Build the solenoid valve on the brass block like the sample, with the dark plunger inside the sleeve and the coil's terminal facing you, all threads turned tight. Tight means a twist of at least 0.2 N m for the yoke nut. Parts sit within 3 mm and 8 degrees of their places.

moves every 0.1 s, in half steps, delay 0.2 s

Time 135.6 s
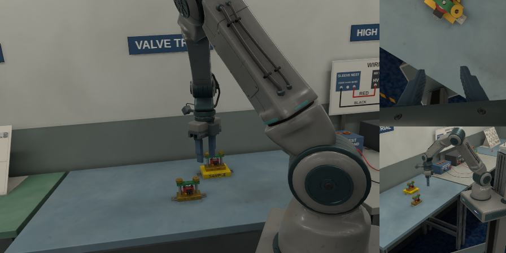C514 R507581447499600499567501574049e507471375

hold
hold
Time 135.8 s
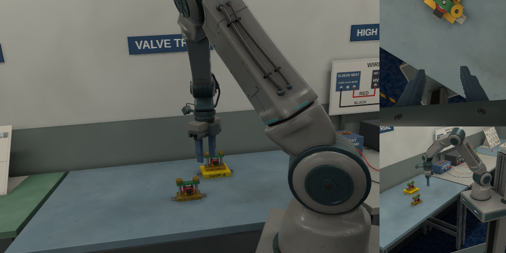C514 R507581447499600499567501574049e507471375

done
